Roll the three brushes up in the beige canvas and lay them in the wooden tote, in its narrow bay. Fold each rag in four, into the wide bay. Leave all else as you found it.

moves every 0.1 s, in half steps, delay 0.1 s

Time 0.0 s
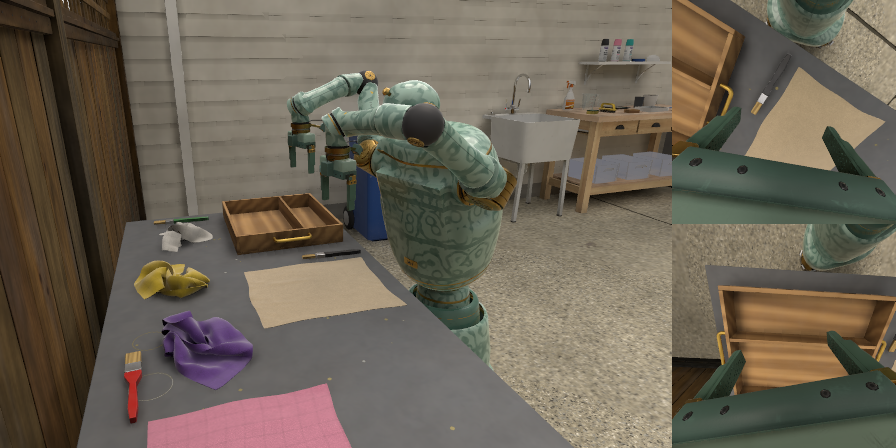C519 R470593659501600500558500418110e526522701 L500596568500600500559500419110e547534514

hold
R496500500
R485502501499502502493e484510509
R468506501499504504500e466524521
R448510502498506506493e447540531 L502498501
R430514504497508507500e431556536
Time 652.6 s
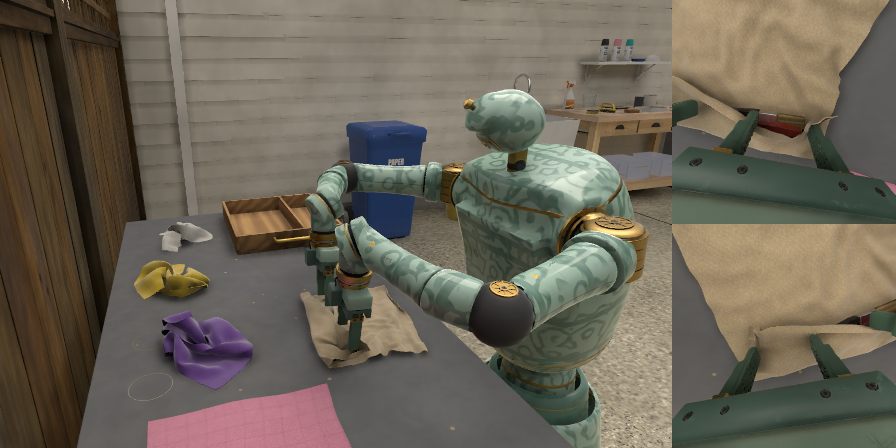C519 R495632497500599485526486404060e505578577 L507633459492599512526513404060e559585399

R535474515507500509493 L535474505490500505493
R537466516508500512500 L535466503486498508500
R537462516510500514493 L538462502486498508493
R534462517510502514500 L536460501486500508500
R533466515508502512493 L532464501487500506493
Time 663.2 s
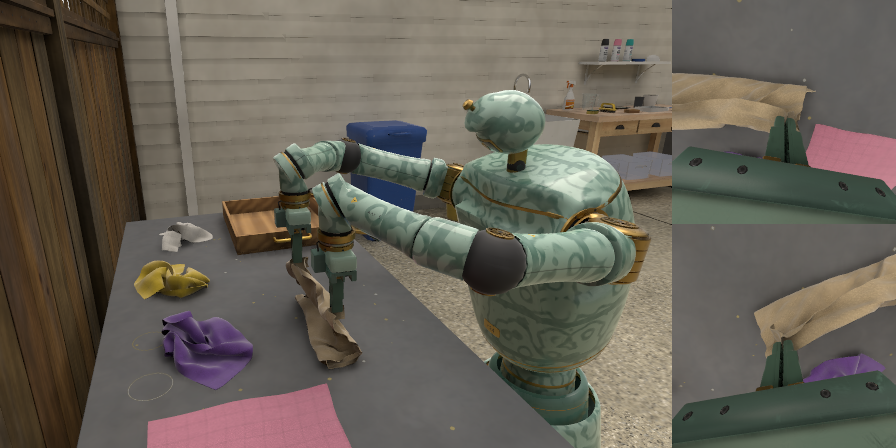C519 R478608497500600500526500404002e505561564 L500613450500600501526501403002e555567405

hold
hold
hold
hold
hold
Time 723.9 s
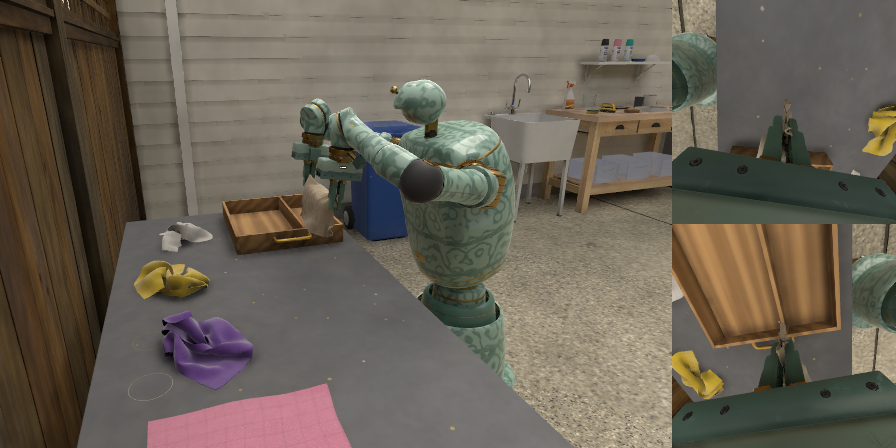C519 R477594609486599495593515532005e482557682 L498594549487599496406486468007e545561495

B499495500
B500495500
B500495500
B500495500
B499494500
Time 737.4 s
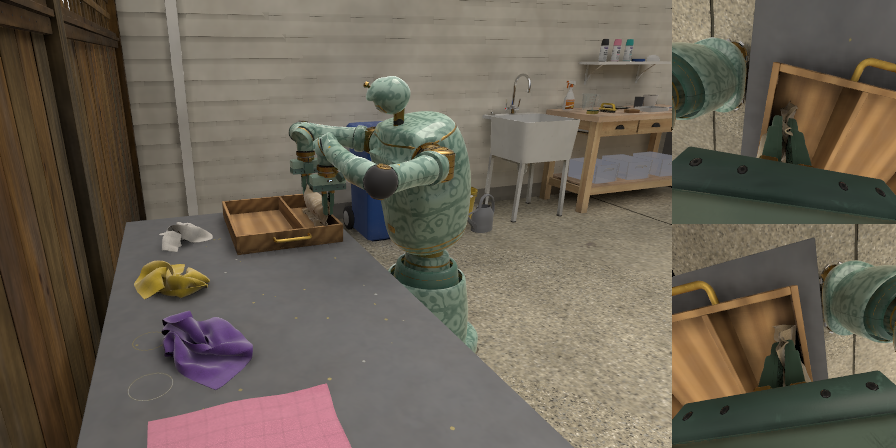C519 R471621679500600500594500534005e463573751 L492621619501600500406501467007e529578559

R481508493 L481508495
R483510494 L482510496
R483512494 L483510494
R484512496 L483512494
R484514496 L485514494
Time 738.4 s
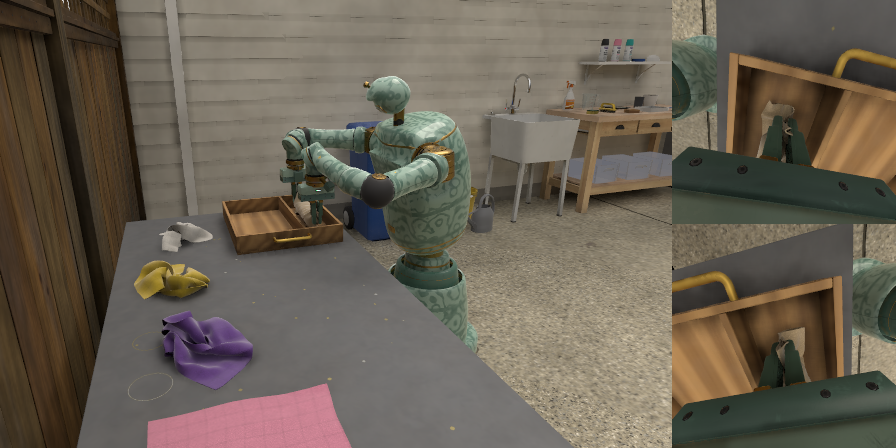C519 R462628675500600500594500534005e462579748 L483628616501600500406501467007e527585561

R496504500 L496504499
R498500499
hold
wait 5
L500500500
R502502501 L499502502
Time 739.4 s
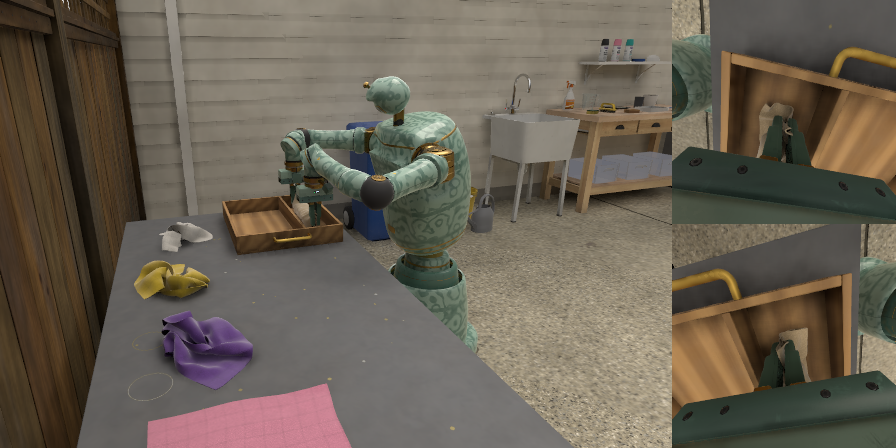C519 R461628675500600500594500534005e462580747 L482629616500600500406501467007e527586561

R499506502 L497504501
R497508501500502500500 L498508499
R498508499 L498510499
R498508499 L498510499
R498510499 L498508499
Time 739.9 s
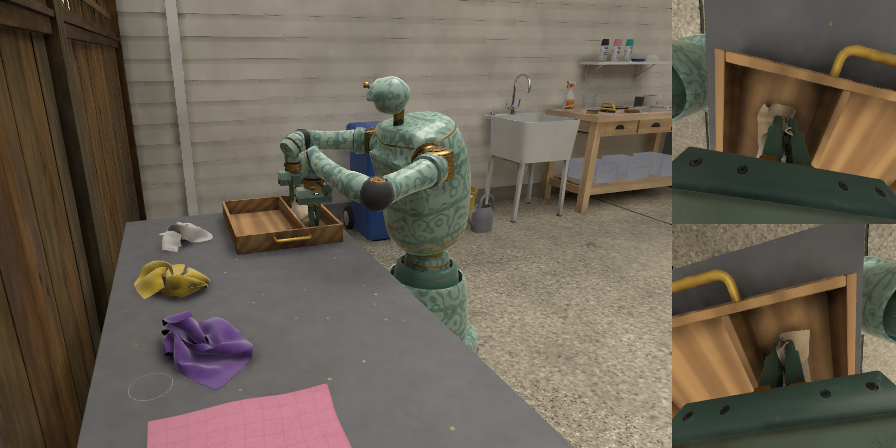C519 R460630675500600500594500533005e462581747 L481631616501600500406501467007e527587561

R497510501 L498510499499500502500
R500510500 L498510499
R500510500 L500510500
R502510501502500501500 L500508500
R502508501 L502508501
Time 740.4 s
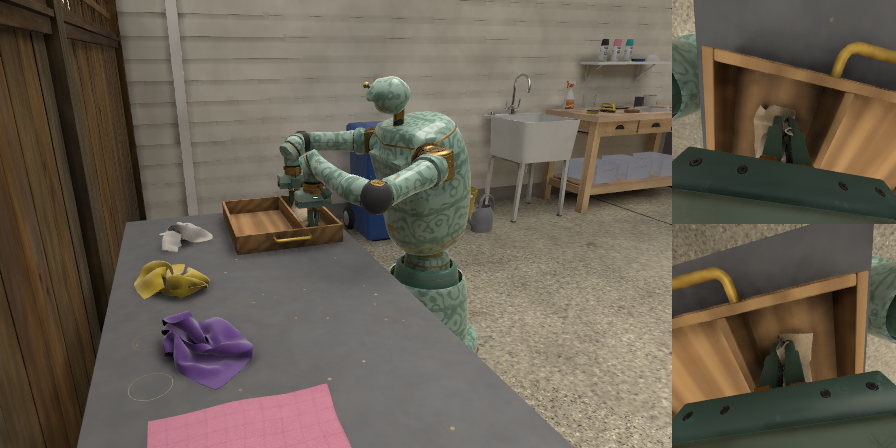C519 R460633675500600500594500533005e462583747 L480634615500600500406500467007e527589562

R502504501
L502502501
hold
hold
R500500500500500500510 L500498500500500500490
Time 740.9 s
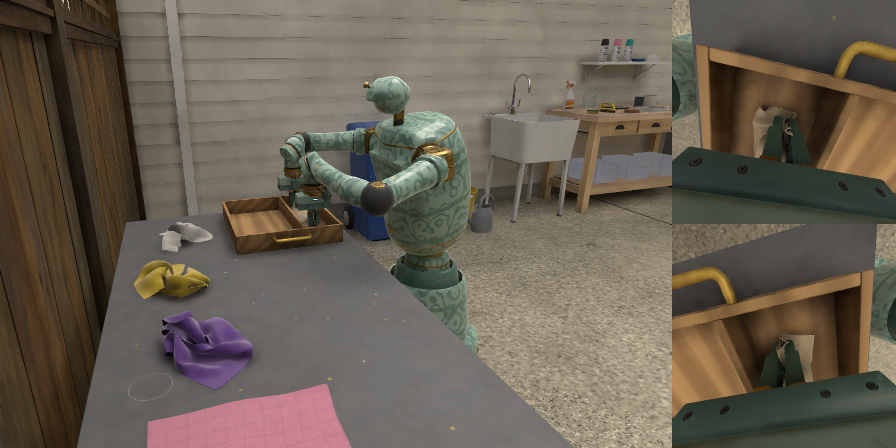C519 R460634675500600501594500533005e462584747 L480635615500600500406500467007e527591562

R500500500500500500503 L502498501500500500510
R502500501500500500506 L502498501500498500515
L504498501
R504498501498500499529 L504498501500500500515
L504498501
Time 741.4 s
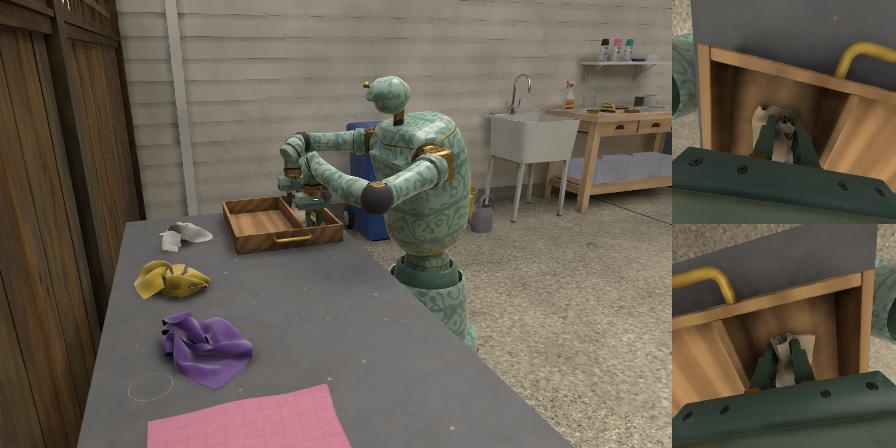C519 R460635675500600500594500533034e462584747 L481635615500600500406500466034e527590561

R504498501500500500507 L504498501500500500507
hold
hold
hold
R502496501 L503496499
R502492501 L503492499
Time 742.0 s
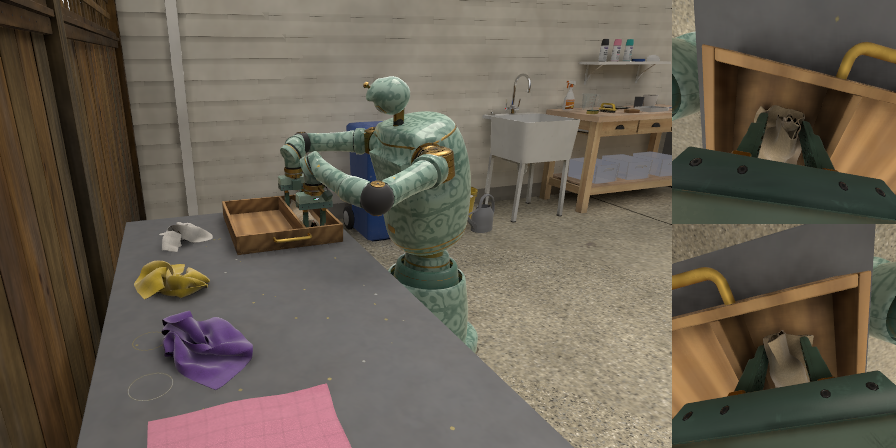C519 R460634675500600500594500533043e462584747 L481635616500600500406500466043e527590561

R501488503 L503486497
R500482504 L503482497
R500478506 L504476495
R501474509 L505472493500502500500
R499466513 L505466487
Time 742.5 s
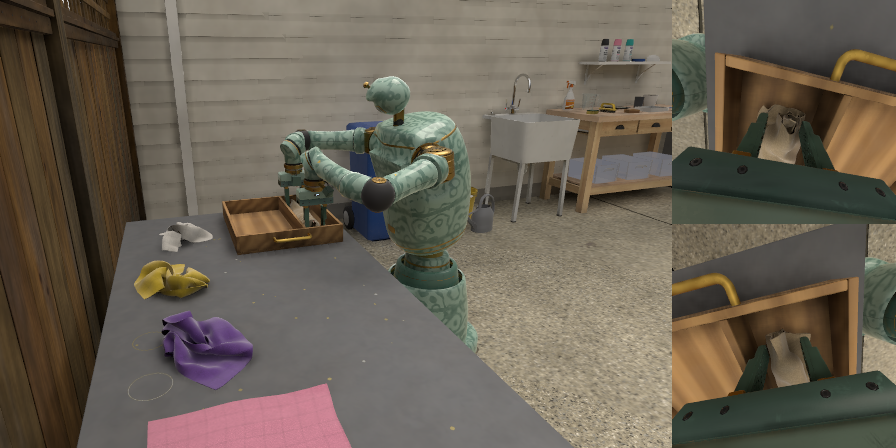C519 R460630676500600500594500533043e462582748 L482630615500600500406500467043e528587561

R496458518 L507458481
R493446525 L512448475
R490438533 L514440469
R489436534498500499500 L513438466
R490442533 L510442467e519466488
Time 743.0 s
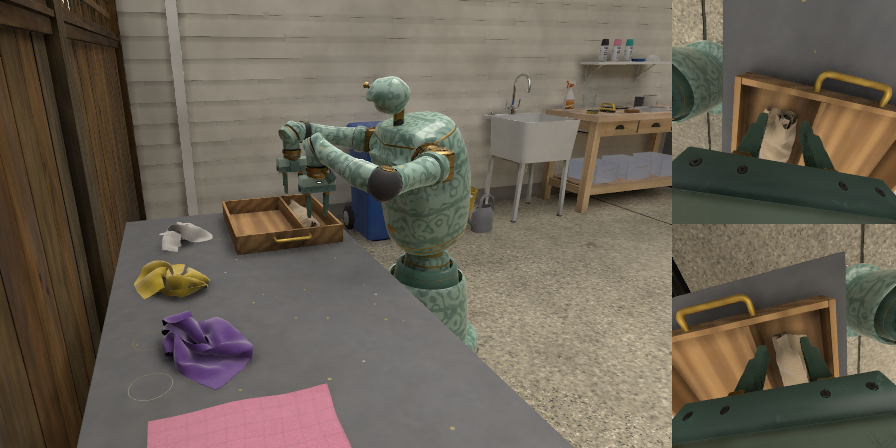C519 R458617682500600500594500533043e464574753 L484618608500600500405500467043e532579557

R493458523500500500500 L508458478
R496474516 L506472485
R499486508 L503486493
hold
hold
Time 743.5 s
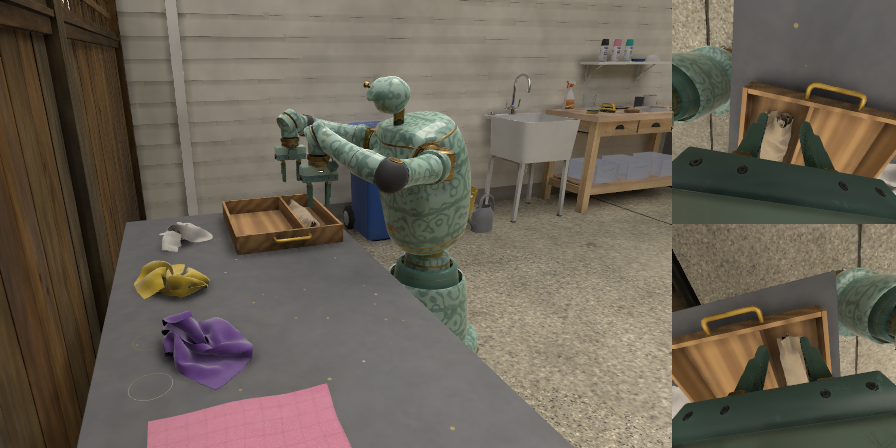C519 R456609687500600499594500533043e466568758 L485609604500600500406500467043e535573555

hold
R498498499499504502500 L499498502500496500500
R496496499499508502500 L497496503499492502500
R492494499497514503500 L490492503500486504500
R487490499496520505497 L486490503500478506497
R484488498495528507500e502502507 L481488504501472509500
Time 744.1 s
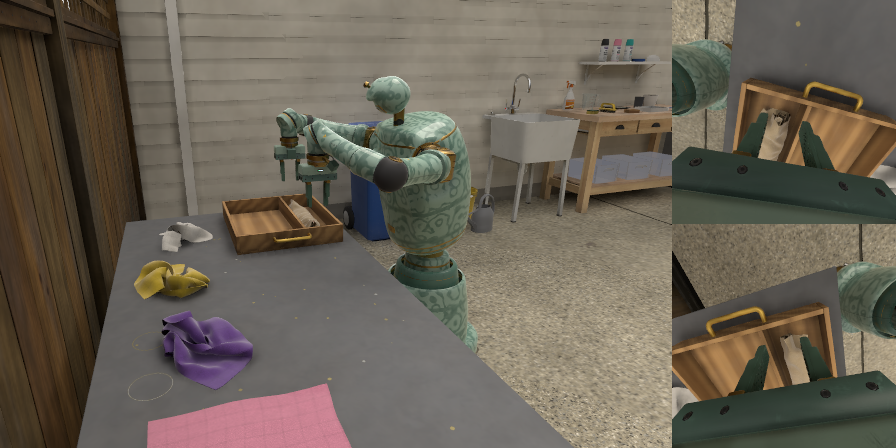C519 R455609687498600498597502526043e466567758 L484609604498600500408498460043e535572555

R482486497493532508500e501500503 L479486505500470511500
R480486497493532508500e503494508 L478486507502468511500
R479486499493532508496 L478486507502466511496
R481486499493532506500 L479486505503468510500
R482486497493532506500 L479486505501468509500
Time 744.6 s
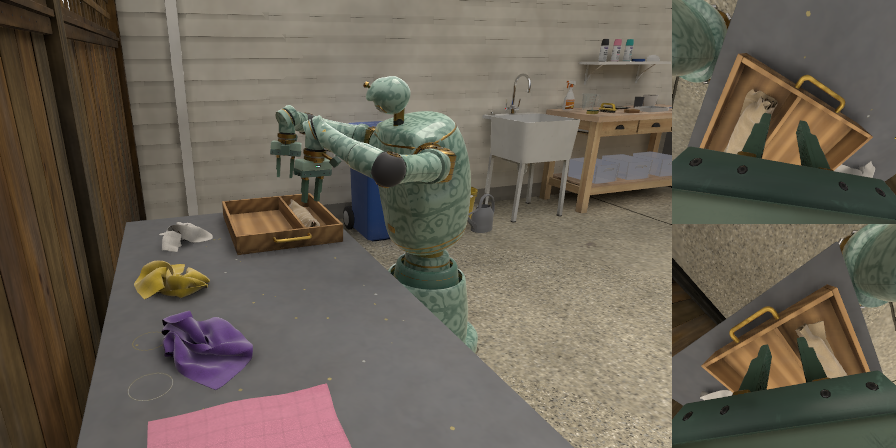C519 R450605686491599494600509497036e467566759 L478605605489599499424491436036e534569556

R480486497493532508500 L478486507500468511500
R479486499493532508496 L478484507502468511496
R479484499495534509500 L477484504502468511500
R481484499493532508500 L477486504500468511500
R479486499493532508500 L479488505501468509500
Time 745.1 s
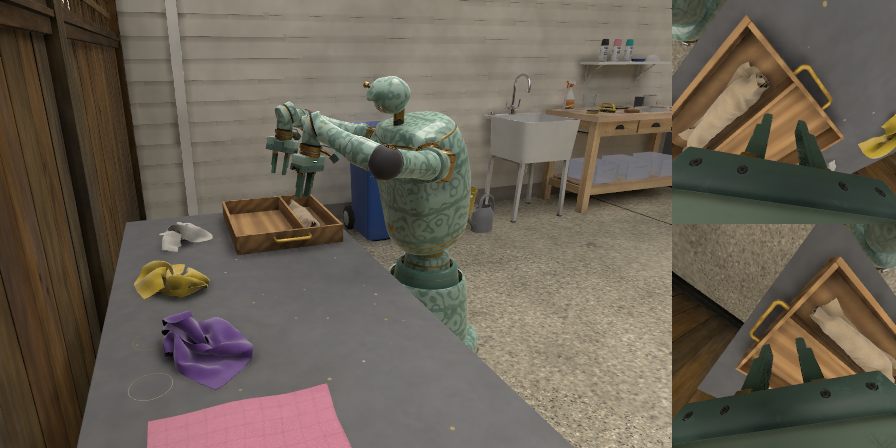C519 R444602685482598492593515467032e467563760 L472602606481598496447486416032e532565559

R475488497493532506500 L476488508503468510500
R471492493492532505500 L470490510505468510500
R464498488490532505497 L465494513506468513497e480500518
R456502487489530507500 L459498517506468513500
R450506485487530506500 L456502520508468512500
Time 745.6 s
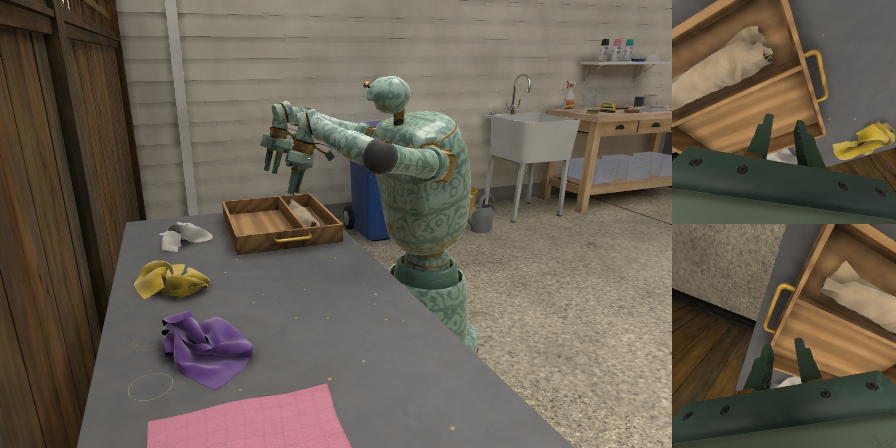C519 R436600683475596490579515440029e467561758 L464600609474596492475485404029e528562562

R449508483487532506500 L454502519508470512500
R449506483485532505500 L452502520508470512500
R449504483485530505500 L454502519508470512500
R448506485485530505500 L454502521508468512500
R448506485487532506500 L454502519508470512500
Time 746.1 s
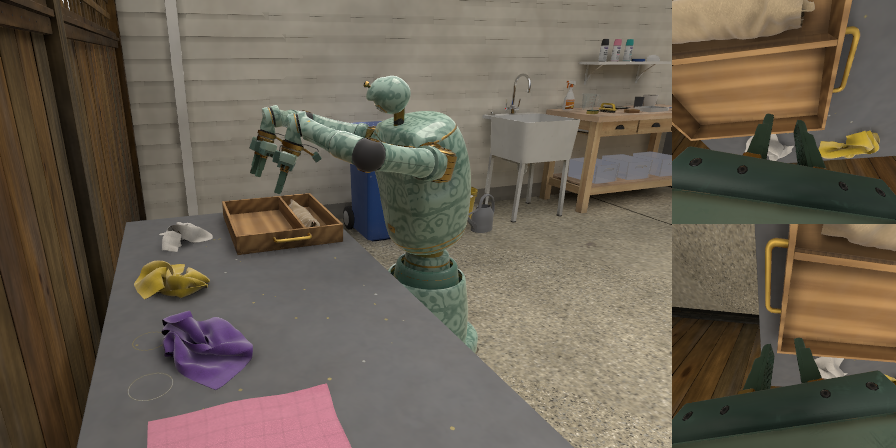C519 R423602679468594487558509419029e465563753 L451601614467594490505491401029e521562569

R449506483487530506500 L454502519508470514500
R453506484487528506500 L459502517508472512500
R460504487490524505500 L464502516507476511500
R471502491492518503500 L474500512503484508500
R484500492495510502500 L486498508502490505500
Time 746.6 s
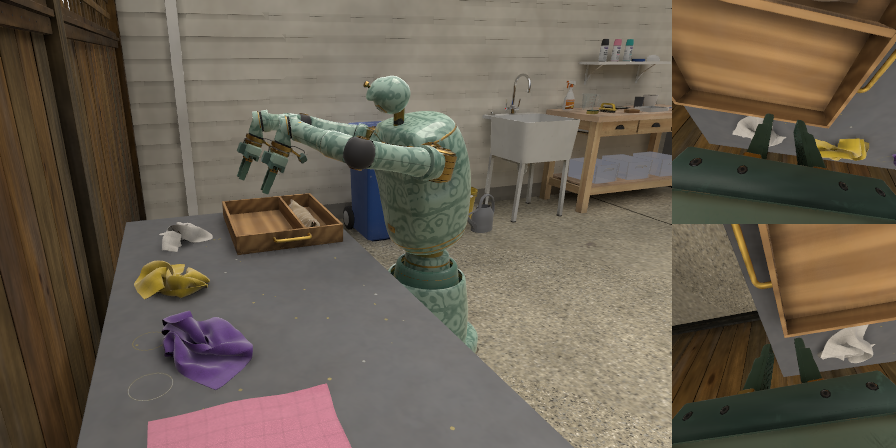C519 R410604674461591487535501406029e463565746 L440602618461591487531499405029e515562578

L495498502
R500498500
hold
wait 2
B501503500
B503509500
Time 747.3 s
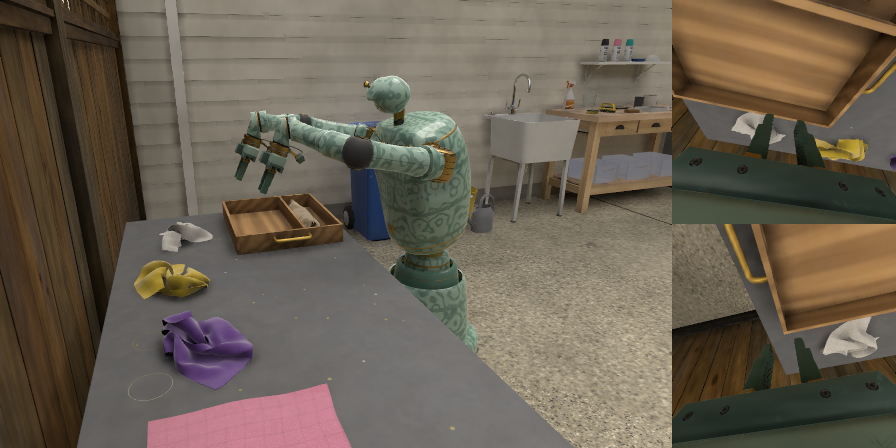C519 R409604674461591486533500406029e463565745 L439602618460591486533500406029e514562579

B505517500
B507524500
B509530499
B511535499
B512541500
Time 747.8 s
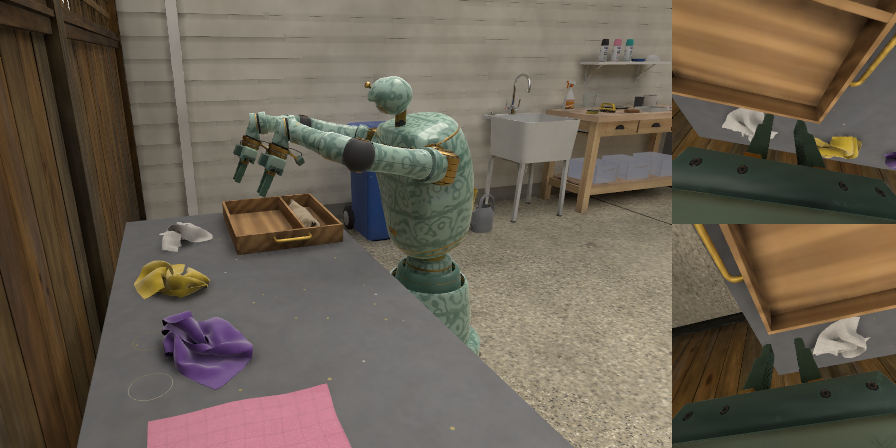C519 R409604662461591486533500406029e464565731 L439601606460591486533500405029e515562565

B514546500
B516551499
B517554499
B517557499
B518559500
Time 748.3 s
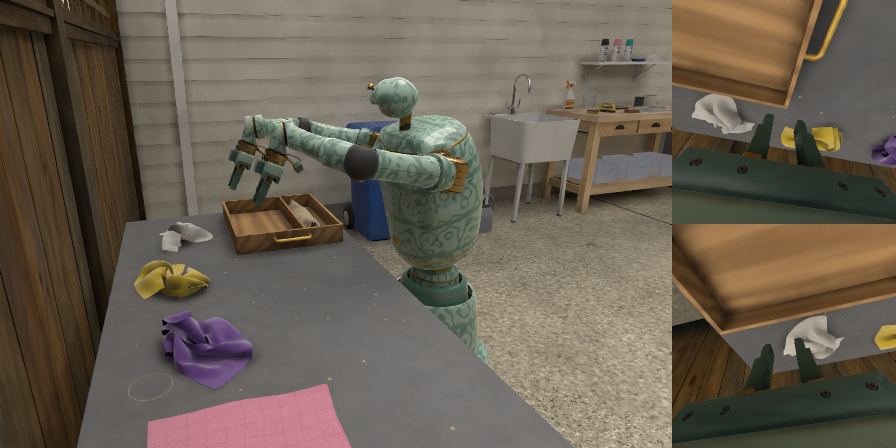C519 R410604639461591486533500406029e465565710 L440602583460591486532500405029e515562543

B518560500
B518561499
B518561499
B518560499
B518557500
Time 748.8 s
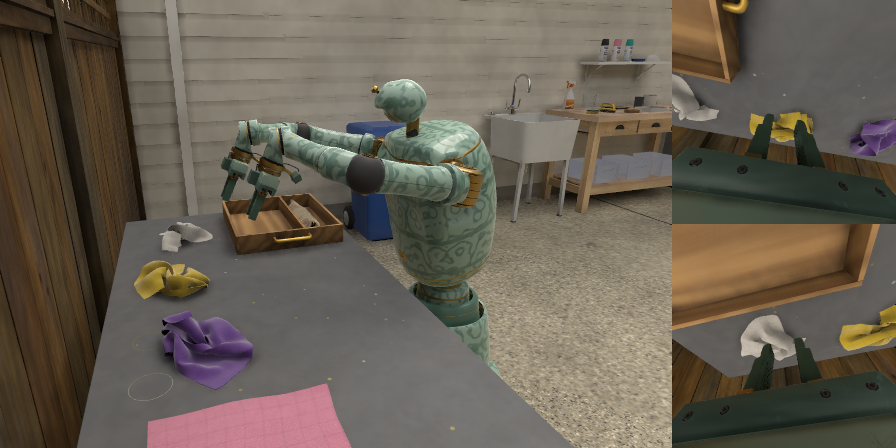C519 R411604607460591486533500406029e466565677 L441602551460591487532500405029e517562511

B517554500
B515550499
B514547499
B512542500
B511536500
